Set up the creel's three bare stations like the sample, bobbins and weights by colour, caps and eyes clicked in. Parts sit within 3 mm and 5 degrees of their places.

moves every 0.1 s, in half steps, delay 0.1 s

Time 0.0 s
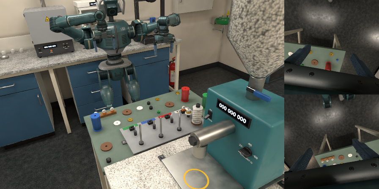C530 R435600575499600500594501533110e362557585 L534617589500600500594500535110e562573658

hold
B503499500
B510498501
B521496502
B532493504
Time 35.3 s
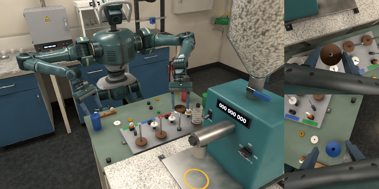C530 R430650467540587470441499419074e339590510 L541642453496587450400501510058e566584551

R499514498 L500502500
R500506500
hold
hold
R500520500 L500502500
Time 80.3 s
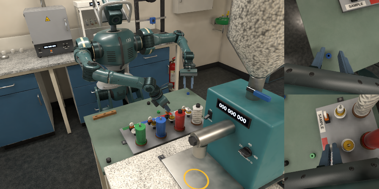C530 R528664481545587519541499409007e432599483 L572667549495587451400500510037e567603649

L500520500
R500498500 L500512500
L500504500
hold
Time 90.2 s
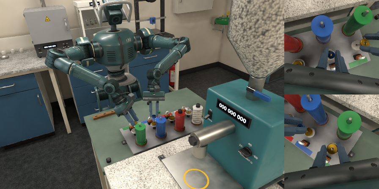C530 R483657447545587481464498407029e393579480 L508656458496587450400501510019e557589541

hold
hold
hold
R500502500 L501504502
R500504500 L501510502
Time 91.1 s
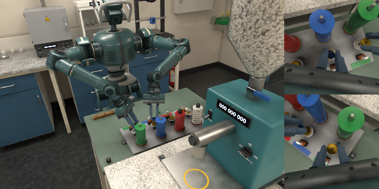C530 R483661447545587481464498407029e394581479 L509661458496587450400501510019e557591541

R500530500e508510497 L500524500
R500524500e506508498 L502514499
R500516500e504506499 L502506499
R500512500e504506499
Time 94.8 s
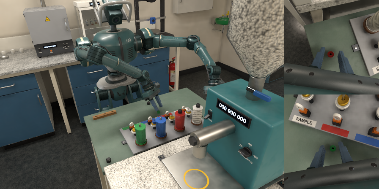C530 R517671496539586468441497419037e440580489 L598671492495587450401500510037e584599589

hold
hold
hold
hold
R499510498 L500510500
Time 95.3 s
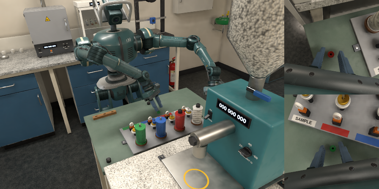C530 R517672496539586468441497419037e441580489 L598672492496587450400501510037e583599588

R501520497 L498520501
R501524497 L498524501
R500520500 L500520500
R500514500 L500516500
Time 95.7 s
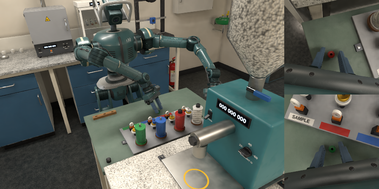C530 R517675496539586468441497419037e441583489 L598676492496587450400501510037e583601588

R500510500 L499510498
hold
hold
R499500498500500500463 L501500502502500499463
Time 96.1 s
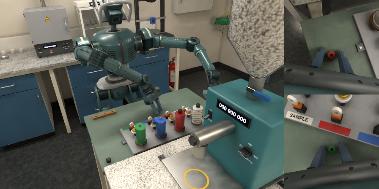C530 R517677496539586468441497419037e442584489 L598677492496587450400501510037e583602587

hold
L500500500500500500500
hold
hold
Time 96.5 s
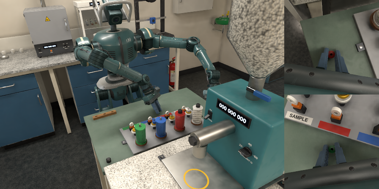C530 R517677496539586468441497419018e442584489 L598677492496587451400501510018e583602587

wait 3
R500488500 L498484501
R496474495 L496466499
R487460481e476466494 L485442495
R475454464e462458490 L469426490
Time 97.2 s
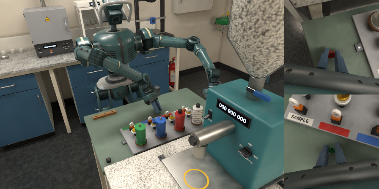C530 R517675495539586468441497419018e441583489 L598674492496587450400501510018e583600588

R462452446e443454484 L445418482
R452452430e430458482 L421420475
R447454421e424458484 L404430468
R443456418e421468486 L396442465
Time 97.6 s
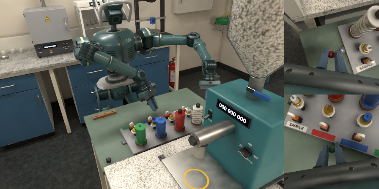C530 R510665485539586468441497419018e430574486 L587658488496587450400501510018e584594589

R443460416e410494479 L391456462
R441464413 L385466462
R439470411 L383476463
R441474413 L383486463
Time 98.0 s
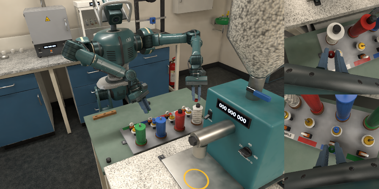C530 R498656468539587469441498419018e412571482 L565648480496587450400501510018e582588580

R446482419500502500500e430520493 L387500462
R450492426e440528494 L394514465
R459506445e460526495 L417532474
R473514461 L443542482
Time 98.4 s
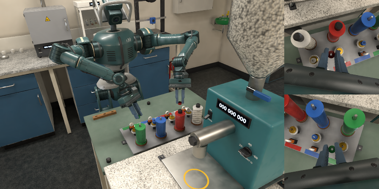C530 R486653451539587469440498420018e398574480 L542648472496587450400501510018e576586566

R487522481 L471542491
R497522492 L489536498
R500518500 L498524501
R501512502 L501514502
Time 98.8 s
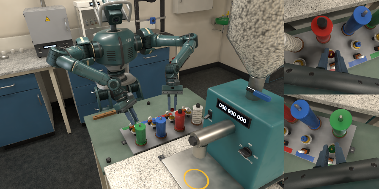C530 R482656446538587469441498420018e396577480 L534656470496587450400501510018e573589560

L502506499
hold
L500500500
hold
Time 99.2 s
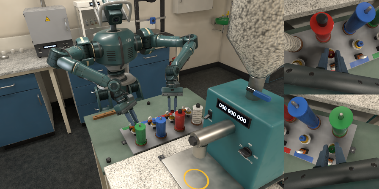C530 R482658446538587469441498420018e396578480 L534658470496587450400501510018e573590560

R500500500
R500502500 L500502500
R500506500 L500508500
R500514500 L500516500
R500520500 L500520500
R500526500 L500524500e495504493
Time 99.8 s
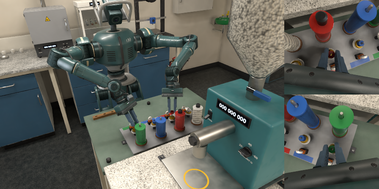C530 R482659446538587469441498420018e396578479 L534659470496587450400501510018e573591560

R500528500 L500526500
R500522500 L500522500
R500514500 L502514499
L500508500
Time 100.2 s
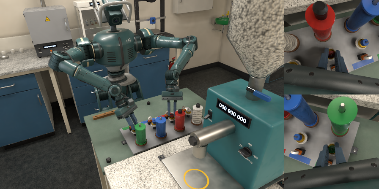C530 R482664446538587469441498420018e397582479 L534664470496587450400501510018e572593559

R499502498
hold
hold
hold
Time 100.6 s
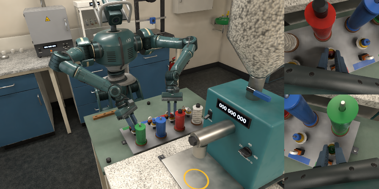C530 R482665446538587469441498420018e397582479 L534665470496587450400501510018e572593558

R500502500500500500514 L500502500500500500514
hold
hold
hold
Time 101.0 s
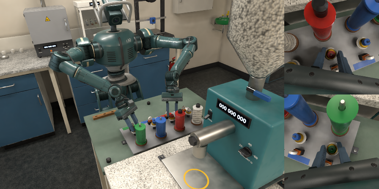C530 R482665446538587469441498420032e397582479 L534666470496587450400501510032e572593558

R500496500 L500496500
R502488499 L500482500
R499474498 L499466503500502500500
R495456493 L493446515500506500500
R488446485 L484436531500512500500
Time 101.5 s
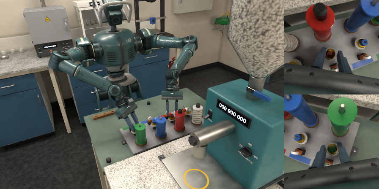C530 R483663446538587469441498420032e397581479 L533662470495587450401501510032e572592559

R477446470 L466442554500524500500
R464456453 L457460575500532500500e523478547
R451476435 L451480588500536500500e524488551
R441496423500500500507 L448498593503538501507e521496546
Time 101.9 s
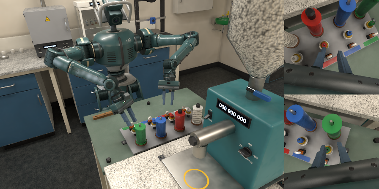C530 R478652440539587469441498420032e391578480 L527651480488586451403501525032e576587567

R437516418 L446512592503538501500e519506542
R440526420 L446520592500538500500e515510537
R440536422 L447528591500538500500e514514533
R443540425 L449534590500538500500e510516528
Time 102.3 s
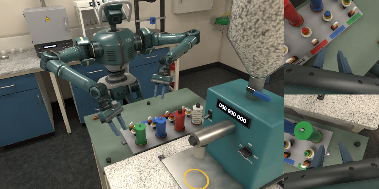C530 R466654424539587470441499419039e385583480 L516652499476586456413501550032e580587576

R449542433 L451540588503536501500e511520524
R459542445 L455544582503534501500e505520513
R471536459 L462546567501528502500e502522506
R480534473 L473546548500520500500e503526501
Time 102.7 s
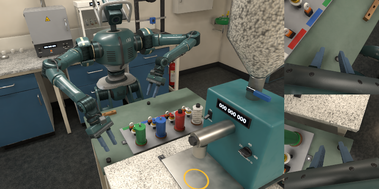C530 R455662410539587470441499419039e385592479 L506660517465587464429500571039e582591581

R490526484 L484540527500512500500e501526497
R496522495 L493532511e500516494
R500516500 L499524503e500508494
R500510500e502506499 L500516500e499508496
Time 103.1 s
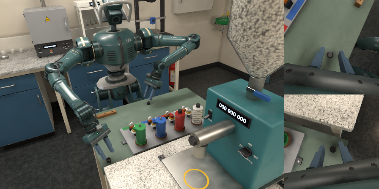C530 R453668407539587470441499419039e387597479 L502668524462587468437501577039e582595580

R500504500
hold
hold
hold
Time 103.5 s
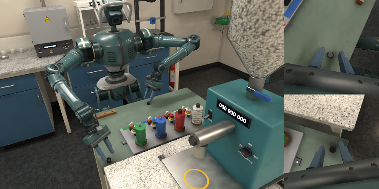C530 R453670407539587470441499419039e387597479 L502670524462587468437500577039e582597580

R500512500 L501512502
R500524500 L501524502
R500530500 L501528502
R500526500 L502524499
R500518500 L502518499
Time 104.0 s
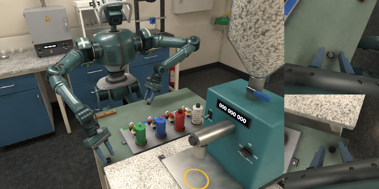C530 R453674407539587470441499419039e388600479 L502674524462587468437500577039e582600579

R500512500 L500512500
L500506500
hold
R500500500
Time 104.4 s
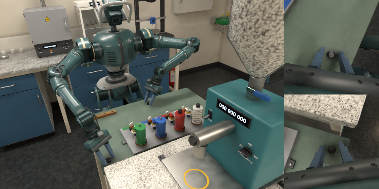C530 R453676407539587470441498419039e388601479 L502677524462587468437500577039e581601579

R500500500500500500461 L500500500500500500461
hold
hold
hold
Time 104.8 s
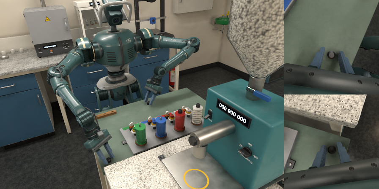C530 R453676407539587470441498419022e388601479 L502677524462587468437500577039e581601579

hold
hold
hold
hold
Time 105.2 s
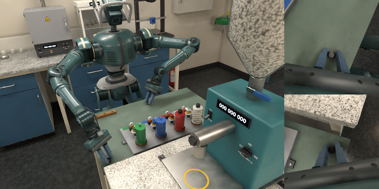C530 R453676407539587470441498419021e388601479 L502677524462587468437500577022e581601579

hold
hold
R500488500 L501484497
R503474501 L502468489500498500500
R511458507 L505452466500494500500
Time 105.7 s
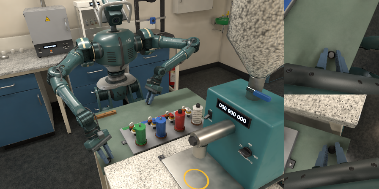C530 R453676407539587470441499419021e388601479 L502676524462587468437500577021e582600579

R522450515 L507446442500490500500
R540438524e497478499 L512442419500486500500e487458462
R551430531e509450501 L514440404500482500500
R560426536 L516440395500480500500
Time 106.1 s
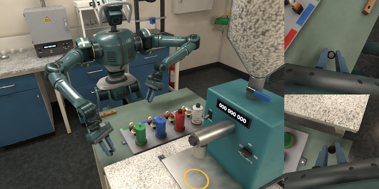C530 R457665410539587470441498419021e387596479 L504665513464587466432500573021e580594575

R565426539 L517444392500480500500
R567432540 L517448392498480501500
R568434542 L516450390497480499500
R568438542 L518452390499480498500e463476445
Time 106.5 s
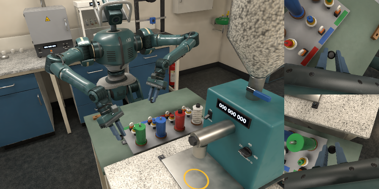C530 R470650417539587470441498419021e392584479 L507653491469587461422500563021e575588565

R570444541 L517452388500480500500e458478443
R562456537 L517456388500480500500e454486442
R554470534 L517460388498478501500e449492442
R538490525 L516464390497478499500
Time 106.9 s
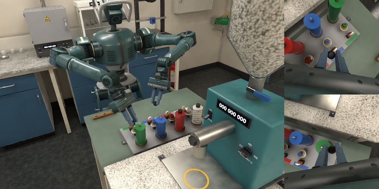C530 R484639426539587469441498420021e399577480 L511643468475587457414500551021e567584553

R527506516 L516470397497480499500
R513518508 L513486412499484498500
R505520502 L512500432499488498500
R500516500 L507514459
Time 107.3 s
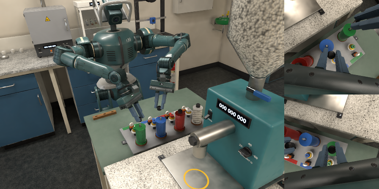C530 R490639430539587470441498420021e404576480 L515637445482587454407500538021e553585539

R500512500 L505522483498496501500
L503522497
L502516499
hold
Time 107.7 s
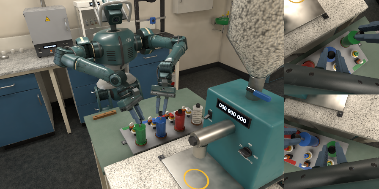C530 R490641430539587469441498419021e404577479 L516641442483586453406500535021e551587538

L500502500
hold
hold
L500504500
L502510499
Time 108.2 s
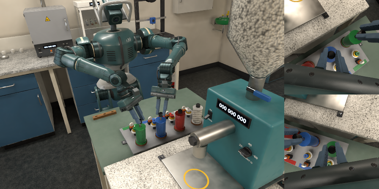C530 R490641430539587470441498419021e404577479 L516642442483586453406500535021e551587538

L502516499
L500518500
L500522500
L500528500
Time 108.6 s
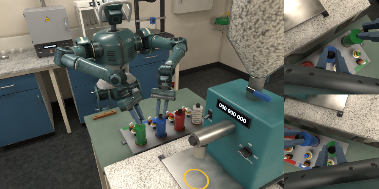C530 R490641430539587469441498419021e404577479 L516645442482586453406500535021e552589538

L502530499
L502530499
L502536499504500499500
L502540499
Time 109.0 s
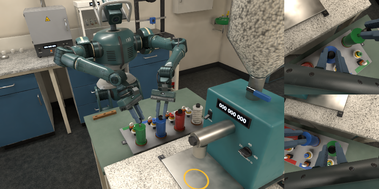C530 R490641430539587469441498419021e404577479 L515646442482585451406501535021e552590538

hold
L502536499
L502524499
L502516499
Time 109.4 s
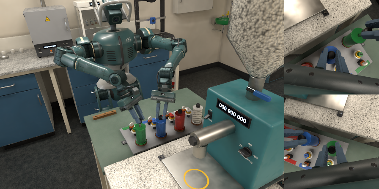C530 R490641430539587469441498419021e404577479 L515647442482586452406501535021e552590537

L502506499
L502498499
L502494499
hold
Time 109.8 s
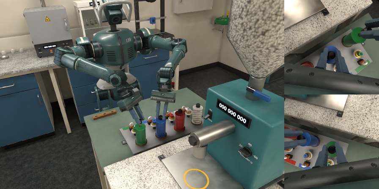C530 R490641429539587470441498419021e404577479 L515647442483587453406500535021e551590537

L502492499
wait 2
R500504500
R500508500
R501514502
R501518502
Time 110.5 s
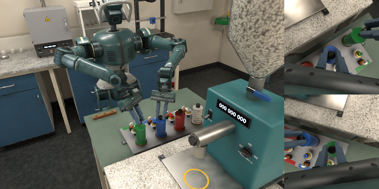C530 R490642429539587470441498419021e404578479 L515647442483587454406500535021e551590537

R499522503
R498526501
R500528500
R500530500
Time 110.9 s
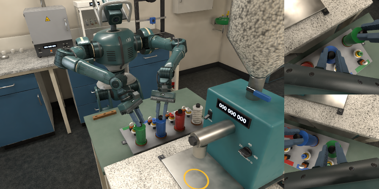C530 R490646430539587469441498419021e404579479 L515647442483587453406501535021e551590537

R499536498
R497538499
R497538499
hold
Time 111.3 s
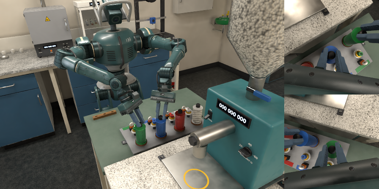C530 R490646430540586468441498419021e404579479 L515647442483587453406501535021e551590537

R497528499
R497518499
R497508499
R499500498
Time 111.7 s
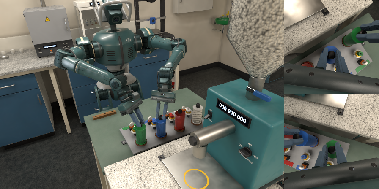C530 R490646430540586469441498419021e404579479 L515647442483587453406500535021e551590537

R499496498
hold
hold
R499496498500500500513 L502492499498500501513
hold
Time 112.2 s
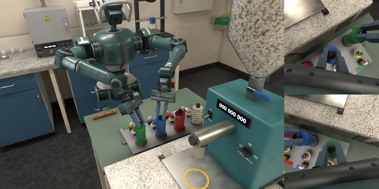C530 R490646430539587470441498419021e404579479 L515647442483587454406500535021e551590537

L503496501500500500500
L500500500
R500492500 L500494500
R499480503 L499480504
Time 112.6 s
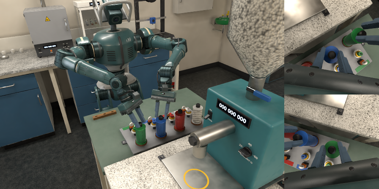C530 R490646429539587470441498419034e404579479 L516646442483587453406501535034e551590537

R491470512 L505470521
R476468528 L512466547
R459472544e447462512 L522472573
R444480563 L528480596
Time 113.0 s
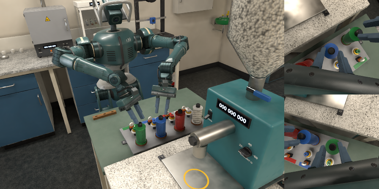C530 R488641432539587470441498419034e400576480 L517641446483587453406501535034e555586541

R435486574 L531488612e573470586
R429492581 L534494619
R427496581500500500540 L532498620502500499540
R425500582501500502540e420486533 L532500620502500499540
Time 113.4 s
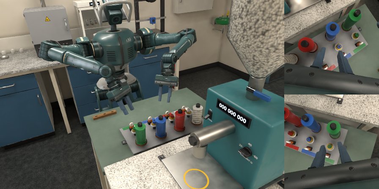C530 R475638446539587469441498420034e385569484 L523638468483586452406501535034e570580558

R431504580501500502540e420502531 L533504618502500499540
R435504574501500502540e423522528 L533504616501500502540
R446504562502500499540 L528506603501500502540
R455504548502500499540 L524506585502502499540
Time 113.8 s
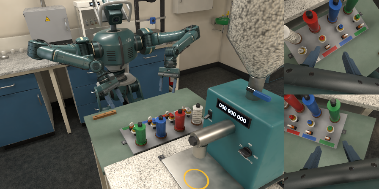C530 R461638462539587469441498420064e368570490 L529638492483586452406501535066e580581580

R468504535501500502537 L518506564502502499535
R477504525 L514504544
R485504516 L510502528
R491502510 L506502517
